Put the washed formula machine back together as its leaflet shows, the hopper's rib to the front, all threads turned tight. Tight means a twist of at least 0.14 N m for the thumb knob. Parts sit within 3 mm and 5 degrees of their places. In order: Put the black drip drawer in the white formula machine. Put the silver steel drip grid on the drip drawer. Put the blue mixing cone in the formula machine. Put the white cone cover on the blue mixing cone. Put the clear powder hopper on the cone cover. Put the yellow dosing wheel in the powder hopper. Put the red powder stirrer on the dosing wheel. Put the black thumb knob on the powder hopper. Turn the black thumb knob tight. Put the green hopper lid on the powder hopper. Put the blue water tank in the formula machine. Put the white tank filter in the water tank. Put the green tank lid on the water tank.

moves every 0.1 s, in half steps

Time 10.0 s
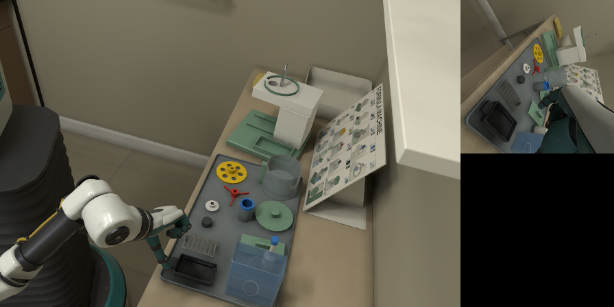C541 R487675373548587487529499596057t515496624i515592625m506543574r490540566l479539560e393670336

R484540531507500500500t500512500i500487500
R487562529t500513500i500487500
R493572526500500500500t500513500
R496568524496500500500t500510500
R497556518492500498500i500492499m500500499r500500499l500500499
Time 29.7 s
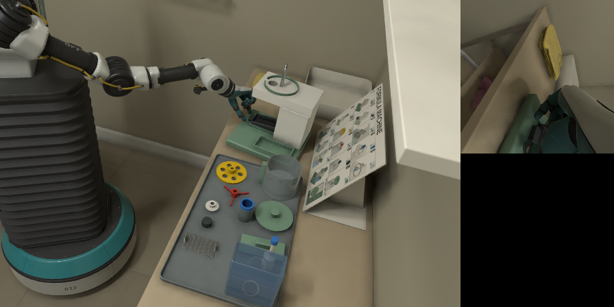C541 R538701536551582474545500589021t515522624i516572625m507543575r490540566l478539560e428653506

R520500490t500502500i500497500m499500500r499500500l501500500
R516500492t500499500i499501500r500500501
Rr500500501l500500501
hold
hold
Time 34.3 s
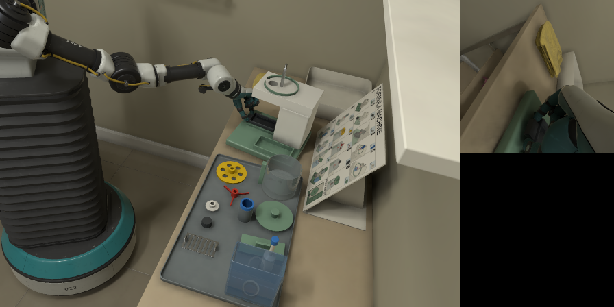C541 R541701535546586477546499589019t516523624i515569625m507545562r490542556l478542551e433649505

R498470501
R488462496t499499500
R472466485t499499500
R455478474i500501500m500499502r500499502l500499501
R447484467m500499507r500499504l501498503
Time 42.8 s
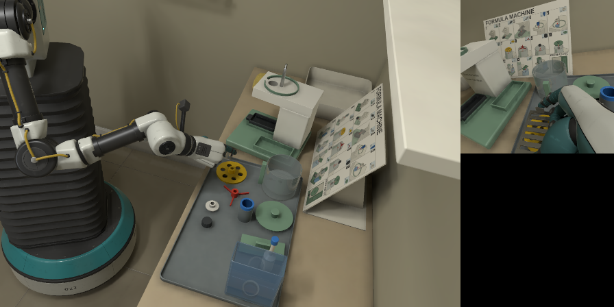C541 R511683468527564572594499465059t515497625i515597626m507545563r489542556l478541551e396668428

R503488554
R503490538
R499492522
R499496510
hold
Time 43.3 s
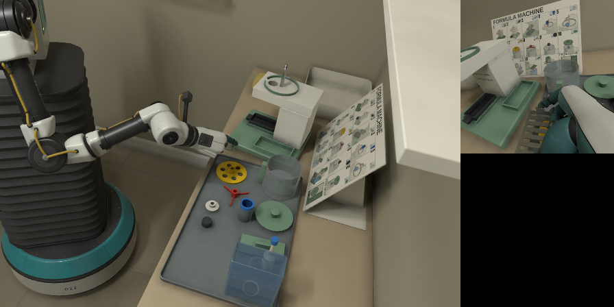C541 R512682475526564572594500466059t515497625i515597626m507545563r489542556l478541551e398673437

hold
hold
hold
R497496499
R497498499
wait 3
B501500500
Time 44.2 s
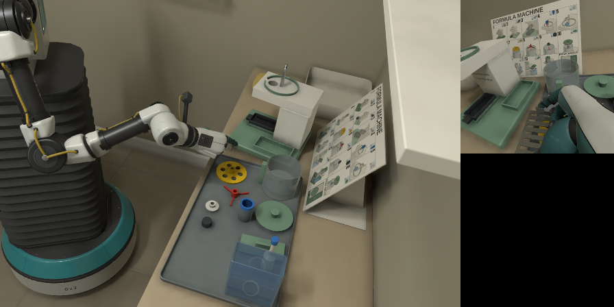C541 R512683474526564572594500466059t515497625i515597626m507545563r489542556l478541551e398673437

B508502501
B518504502
R505500504498500501500 B529506503
R509502506 B537507504
B540508505
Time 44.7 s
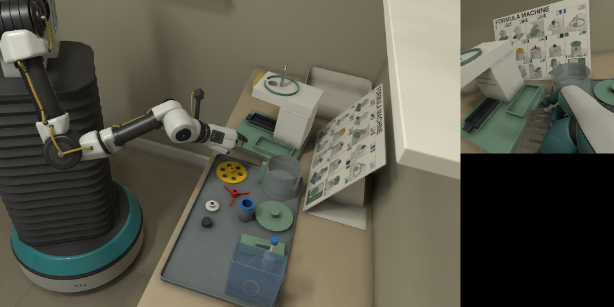C541 R522682481526564572594499467059t515497625i515597626m507545563r489542556l478541551e409673443

B540508505
B535507504
B527505503
B516503502
hold
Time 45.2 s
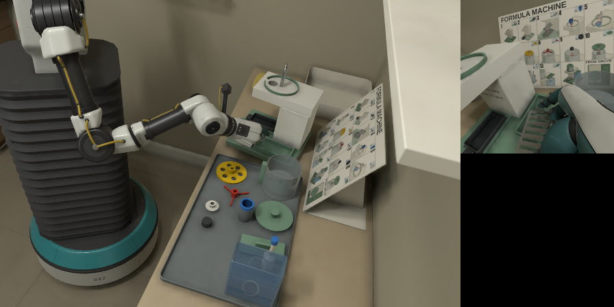C541 R539683490524565572595500468059t515497625i515597626m507545563r489542556l478541551e425672450

hold
hold
hold
hold
R493500519500504500500
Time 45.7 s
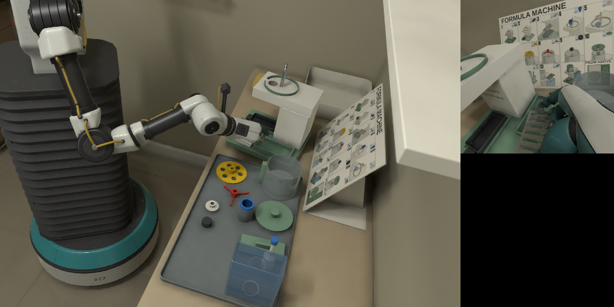C541 R538682490525564572595500468059t515497625i515597626m507545563r489542556l478541551e425673450

R482502535503508501500
R474508556506514501500t499515501r500501500
R475516570507520500500
R484528573500522500500
R499536567493520500500
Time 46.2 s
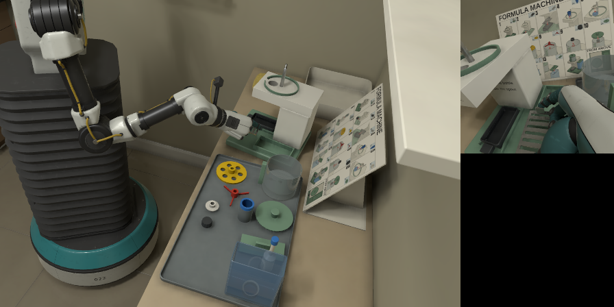C541 R534687504534562570589501455059t514497625i515597626m507545563r490543556l478542551e418681473

R521530560493514500500
R539520556t502515502
R553510554
R555508555
R553506554
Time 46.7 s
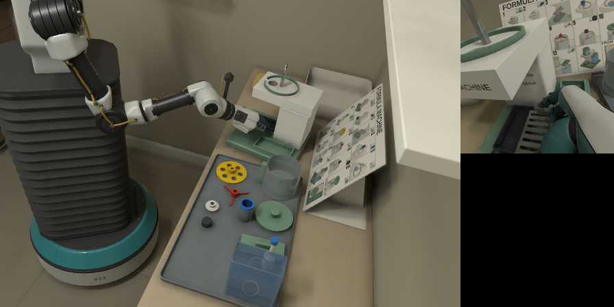C541 R545693519538565566587500450059t515497625i515597626m507545563r490543556l478542551e426679493

R546504547
R537500536
R525498525
R511498514
hold
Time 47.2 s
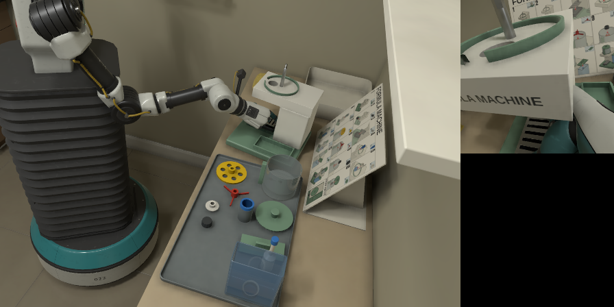C541 R554694527538565566587500450059t515497625i515597626m507545563r490543556l478542551e434675500

hold
R498494501499500498500
R498496501
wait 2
R497496499
R496498498
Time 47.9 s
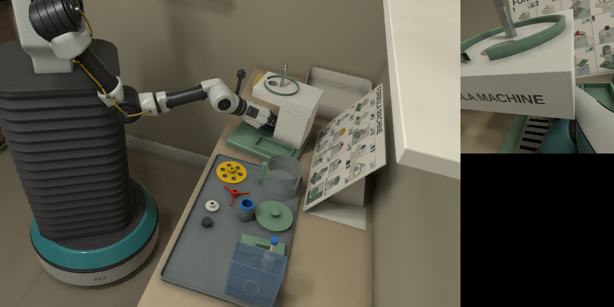C541 R554694527539565566587499450059t515497625i515597626m507545563r490543556l478542551e434675500

R494498499501500497500
R496498500
R496498500
R498500501
R498504501
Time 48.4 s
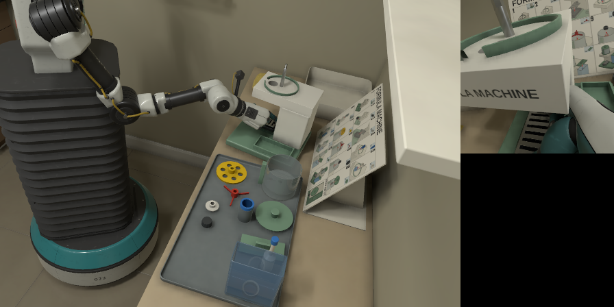C541 R553695527539564566587498450059t515497625i515597626m507545563r490543556l478542551e433676500

R498506501t500515501
R497508499
R497508499
hold
hold
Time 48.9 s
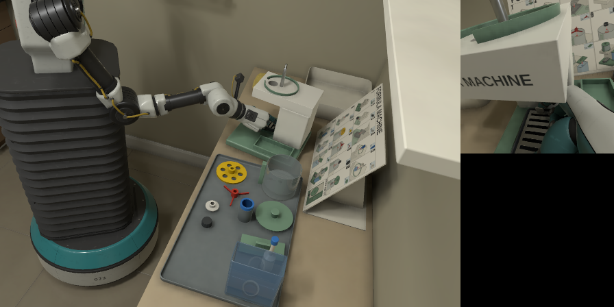C541 R553697526539564566587499450059t515497625i515597626m507545563r490543556l478542551e433676499

hold
Rt500508501i501493501
Rt501500500i500499500
Rt500498500i500502500
Rt500498500i500502500
Rt500499500i500501500
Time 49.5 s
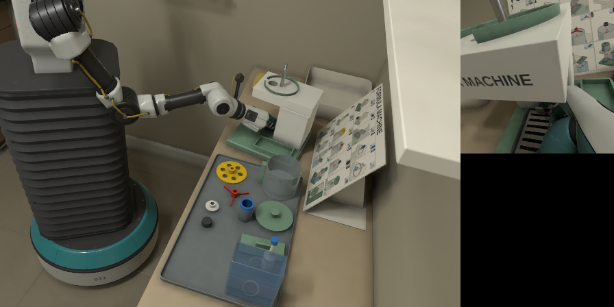C541 R553697526539564566587498450063t515495624i515600626m507545563r490543556l478542551e433676499

hold
R495492496
R489482486
R475478475t500499500m500499502r500499502l500499501
R459480469t500498500i500501500m500499506r500497503l500499504
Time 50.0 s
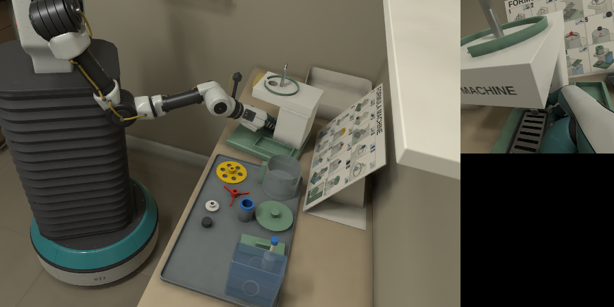C541 R550695523539564566586498450063t515494624i515600626m507545564r490542557l478541551e431677497

R448486466m500498507r500498506l500499503
R446486466t500499500m500499507r500499504l501499505
R446488466i500502500m500500505r500500503l501500503
R444490467m500500504r500500502l500500503
R444490464t500511500i500490500r500500504l501499503
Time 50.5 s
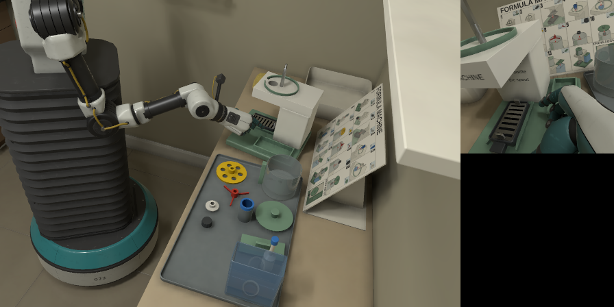C541 R536692513540564566586498450064t515493624i515600625m507543574r490540563l478540557e418682489

R446488463i500488500
R452488450494498501500t500510500i500489500
R462488432486496504500t500509500i500497500l500500501
R472488421477494505500t500504500i500495500
R480488418471490506500
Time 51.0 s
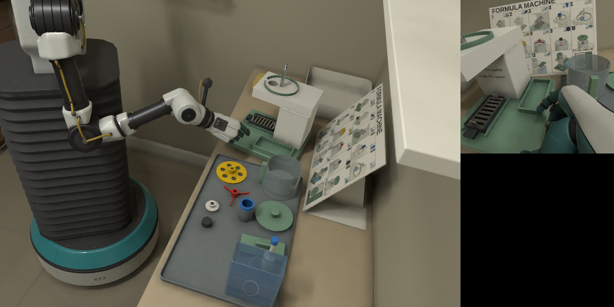C541 R526690496536573559588495453042t515508625i515586626m507543574r490540566l479539560e410682471

R485486420466490507500t500502500
R489486422465490508500
R493484424464490511500
R496486425464490511500i500496500
R501486426464490511500t500505500i500491500m500500498r500500498l500500498
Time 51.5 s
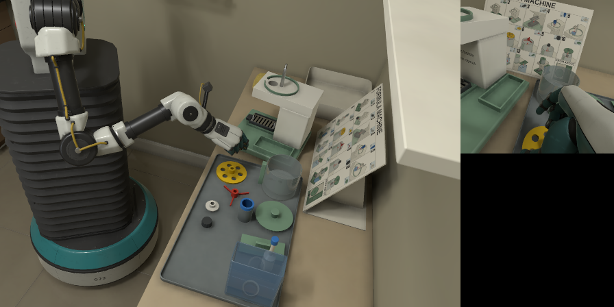C541 R523688474524590536593489464038t515510625i515582625m507543574r490540566l478539560e414674447

R503486430464490511500t500499500i500498500m499500500r501500500l501500500
R506486435466490510500t500500499i500504500r500500501
R509488438466488510500r500500501l500500501
R511490441467488511500i500503500
R512490443467488511500
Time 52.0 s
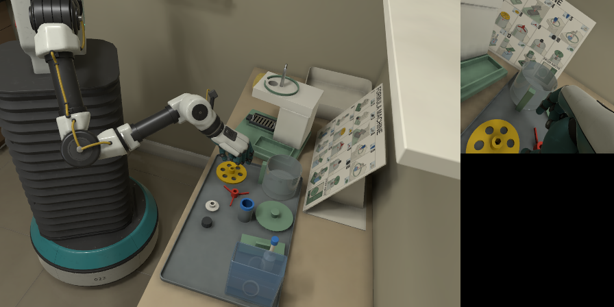C541 R525686456513599508597490478038t515511624i515583626m506543574r490540566l478539560e420665435

R513492445464488511500
R514492447464488511500
R513494449466488510500
R515496448466490510500
R516498446466490510500
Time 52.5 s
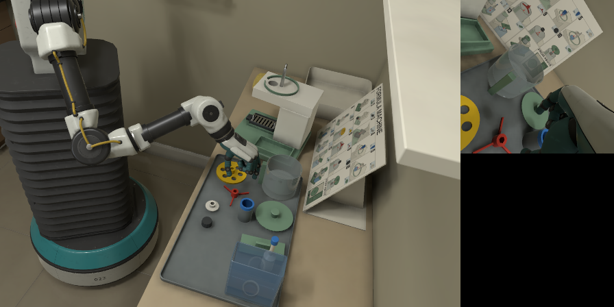C541 R529685440504597478599494491038t515511624i515583626m506543574r490540566l478539560e427663436

R514498447469490510500
R512500448473490510500
R512500448478492507500
R510500451486496504500
R507498462
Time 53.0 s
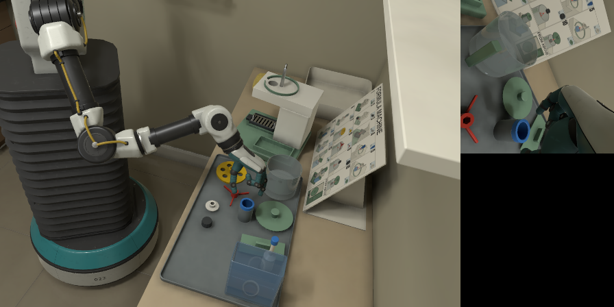C541 R532686425499592460600500498038t515511624i515583626m506543574r490540566l478539560e431661436

R505496478497500499500
R501496490
hold
hold
hold
R497508502t500503500i500498500
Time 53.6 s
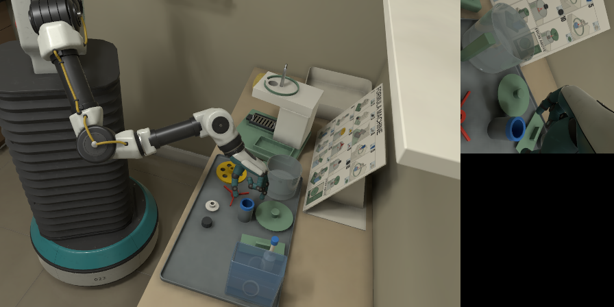C541 R533686423500591459600500498038t515511624i515583626m506543574r490540566l478539560e431660435

R497520502t500508500i500493500m501500499r500500499l501500499
R498530501t500503501i500498500m501500500r499500500l501500500
R498530501t501508500i501493500m500500499r500500499l500500499
R499524503t500498500i500501500m500500501r500500501l500500501
R498516501
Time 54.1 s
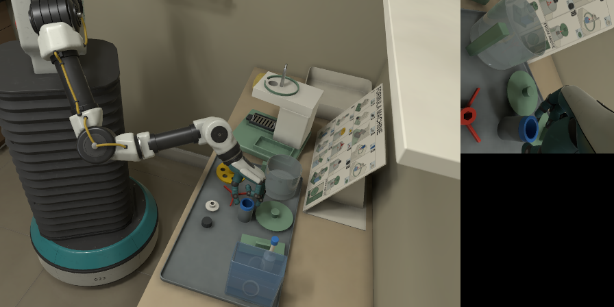C541 R533694423499591459600500498029t515517624i515578626m506543574r490540566l479539560e430663437

hold
R497500502
Rl500500499
Rt500505500i500495500
hold
Rt500505500i500495500
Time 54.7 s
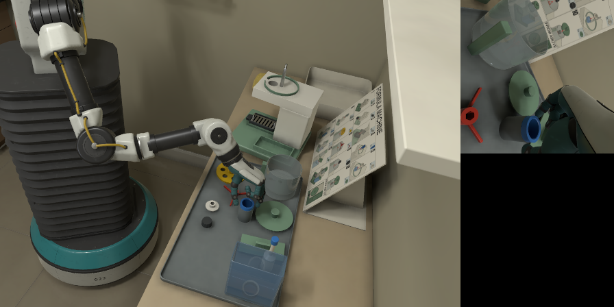C541 R533695423499591459600500498027t515517624i515576626m506543574r490540566l478539559e430663438

Rt500504500i500494500
Rt500504500i500494500
Ri500494500
Rt500501500i500496499
Rt501506499i501492498m500500498r500500498l501500499
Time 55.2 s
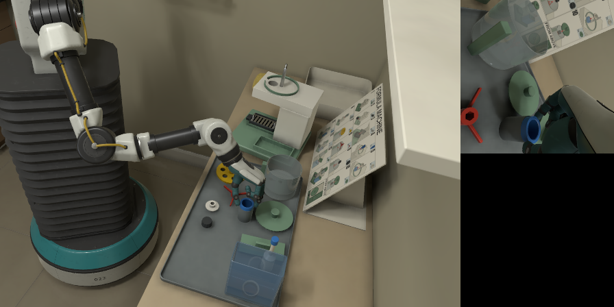C541 R533695423499591459600500498023t515520624i515572626m506543574r490540566l478539559e430663438

R498496501t501511498i502488497m500500497r500500497l501500497
Rt501513497i502487497m500500497r500500497
Rt501514497i502486497m500500497r500500497l501500497
Rm500500497r500500497
Ri501485497m500500497r500500497l501501498
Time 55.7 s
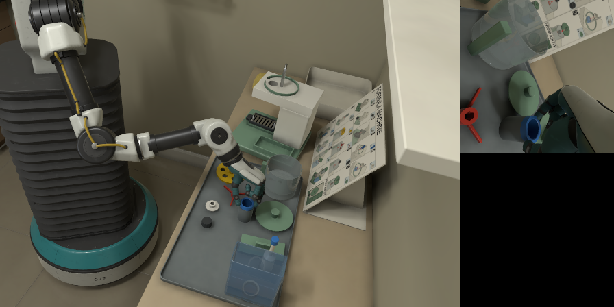C541 R533695423499591459600500498020t515522624i516571625m507543569r490540562l479539555e430663438

Rm500500497r500500497l500500498
Rm500500497l500500498
R498486501t501514497m500500497r500501497l500500498
R498470501m500500497l500501498
R498450501
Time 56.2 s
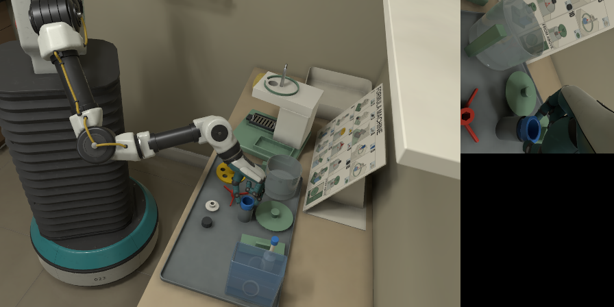C541 R533691423499591459600500498020t515522624i514570626m507543565r490541558l479540552e430662437

R498436501m500501498r500501498l500501499
R500432512500498500500
R504438526
R509442549502494499500m500501499r499502499l500501499
R512442575503488498500
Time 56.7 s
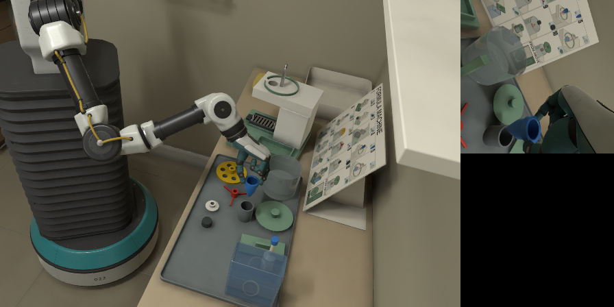C541 R534676430502592460600499501021t515522624i514570626m507545563r490542556l478541551e435659436

R509440591508482497500
R506438597510474496500
R505440598510468494500
R501442600509466492500
R500442602508464490500
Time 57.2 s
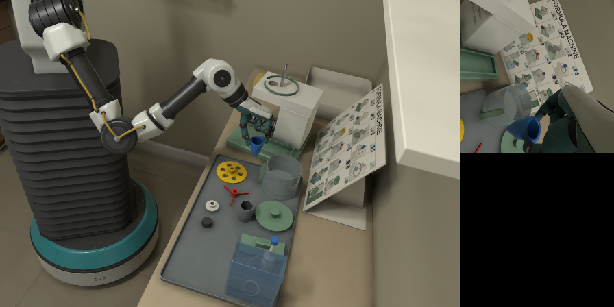C541 R537661456516594470596493527021t515522624i514570626m507545562r490543556l478542550e443662448

R497444601506462491500
R496444604505462492500
R498446603503464493500
R497446605501464497500
R499448604496466500500t500514497
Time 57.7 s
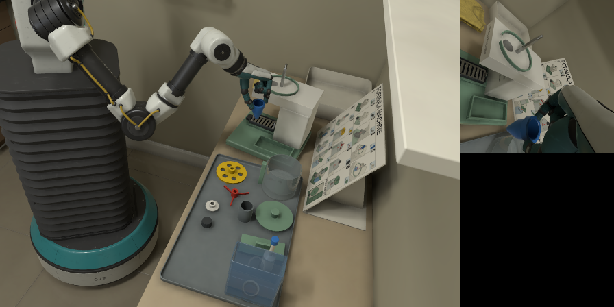C541 R537647483529593479581487557021t515522624i514570626m507545562r490543556l478542550e452664467

R502448605494466501500
R503450607493468504500
R507454606492468505500
R511458609490468506500
R521466605490468504500
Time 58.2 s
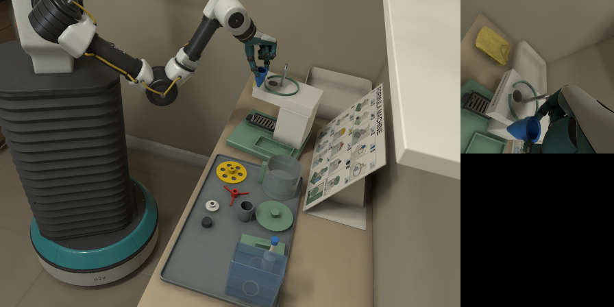C541 R540636511531593481561496579021t514522624i514570626m507545562r490543556l478542550e463653499

R533476598491470501500
R544496581493474500500
R555516558496480498500
R549534533498488497500
R533546512
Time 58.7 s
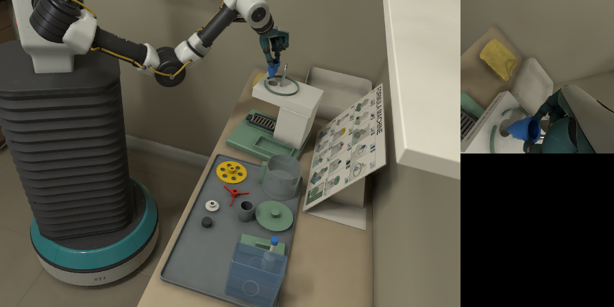C541 R553640527534592482546500589021t514522624i514570626m507545562r490543556l478542550e467643510

R515548502
R504540500
R498524501
R497510502500500500500
hold
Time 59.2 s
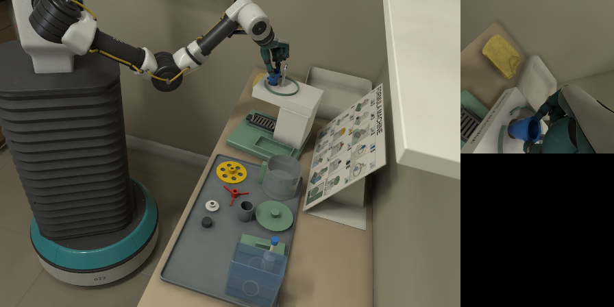C541 R554648527535592482546500589021t514522624i514570626m507545562r490543556l478542550e465647509

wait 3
R498498501
R499500503
hold
R497502502
R497504502
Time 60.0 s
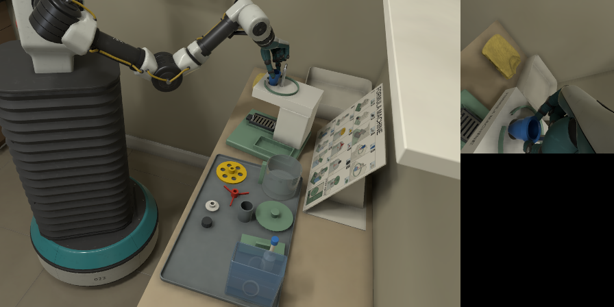C541 R554649528535592482546500589021t514522624i514570626m507545562r490543556l478542550e465647509

R498508501
R498508501
R498508501
R497506502501500497500
R497506502
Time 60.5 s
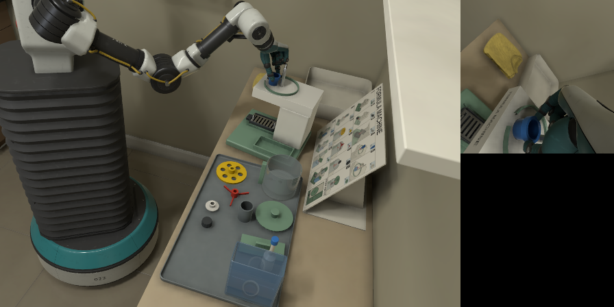C541 R554652528535592482546499589021t514522624i514570626m507545562r490543556l478542550e463649509

R497508502
R498508501
R498508501
R497508499
R496508500
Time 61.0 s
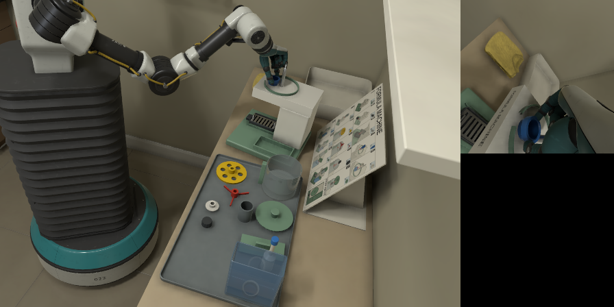C541 R554655527535592483546499589021t514522624i514570626m507545562r490543556l478542550e462651508

R497506502
R497508502
R498506501
R498502501
hold
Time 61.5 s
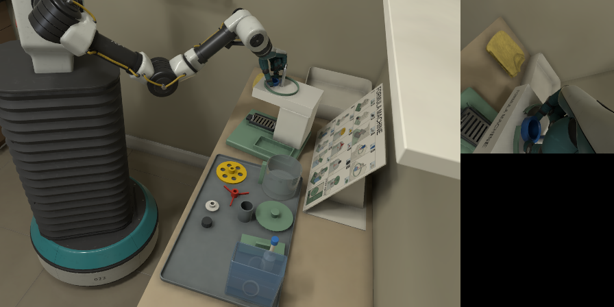C541 R554657528536592483546499589021t514522624i514570626m507545562r490543556l478542550e462651508

hold
Rt500507499i501492499
Rt501500500i500499500
Rt500498500i500502500
Rt500496500i500504500
Rt501494500i501507500m500499503r500499502l500499501
Rt501494500m500499506r501497503l501498505
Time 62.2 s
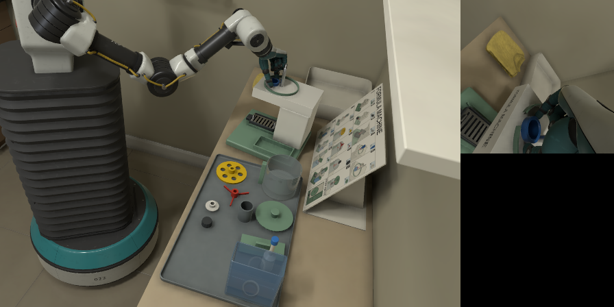C541 R554657528536592483546499589028t514517624i514576626m507544564r490542557l478541551e462651508

Rt502495500i501506499r500499505l500499504
Rt502496500m500500506r500499503l501498504
R497490502t502497501m500500506r500501505l501499504
R497474502i500499501r500499505l501499504
R488462500t501505501i500496501m500500503r500499505l500500503
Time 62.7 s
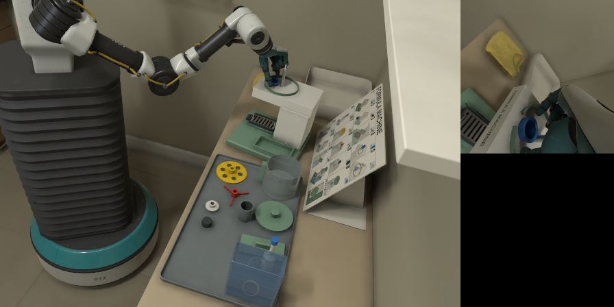C541 R554654528536592483546499589035t516512625i515580625m507544573r490541564l479539558e462651508

R472458501500502500500t500506500
R449464494500506500500i500495500r500500501
R430472478501510497500t499501500i500499500
R420488455502516496500t499504499i500495499r500500499
R424502432504524495500i500498500r500501500
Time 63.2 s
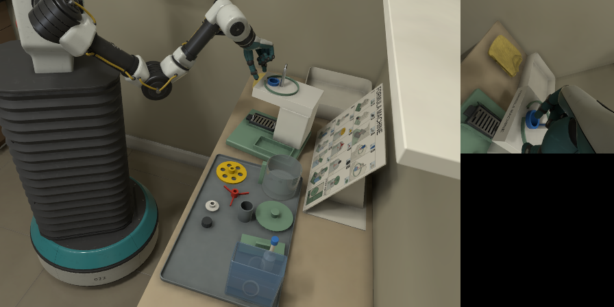C541 R539648521536591481554496584024t515519624i515573625m507544574r490540566l478539559e457656510

R435518415506528494500t500504499i500494499r500500499
R446528406506530491500t500499500i500501500r500500501
R457536404506530491500t500500501i500501500
R462538406507530493500
R468540407507530496500
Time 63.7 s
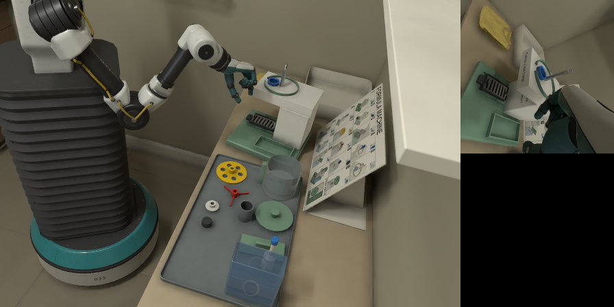C541 R527657496537590477574487566023t515521625i515573625m507544574r490540566l478539559e442672490

R471542405505532497500
R476544404504532500500
R478544408504532502500
R480546407500532504500
R480546407500534507500
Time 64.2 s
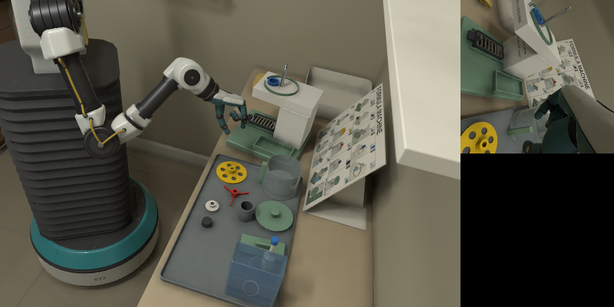C541 R521669470528591470590486542022t515521625i515573625m507544574r490540566l478539559e427674456

R481546408498534508500
R479548409496534509500
R479550409495536510500
R479550409495536510500
R478548415495532510500
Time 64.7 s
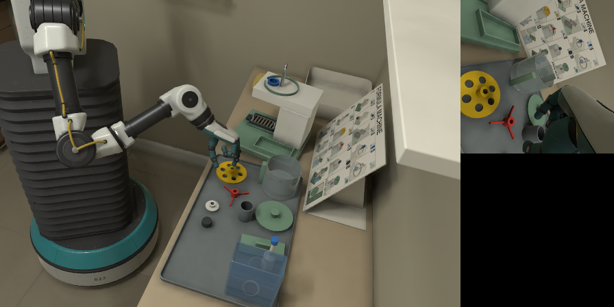C541 R515683445508592462599496512022t515521625i515573625m507544574r490540566l478539559e417665434

R475548422495528508500
R475544433496520505500
R476542447497514502500
R481536465498508501500
R488530484
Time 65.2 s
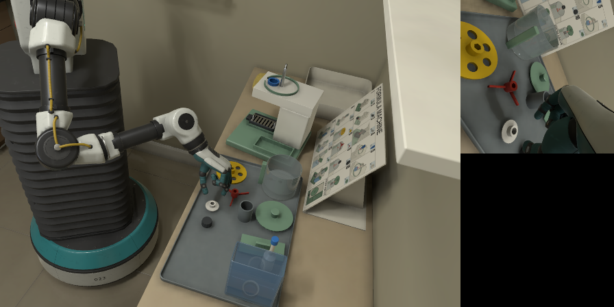C541 R509695431500591459600499498022t515521625i515573625m507544574r490540566l478539559e411656422

R494520494
R497508499
hold
hold
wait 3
R502498503
